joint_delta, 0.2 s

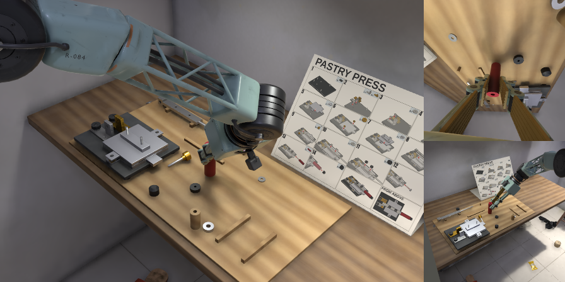R joints 23 68 58 45 65 64, 1051 -193 91, 22 61 -76, -94 34 0, 27. Torso joints 153. Base. Camera 382 -864 844, 56 57 -60, 71 -70 0

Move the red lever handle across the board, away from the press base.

R500503500501498498473
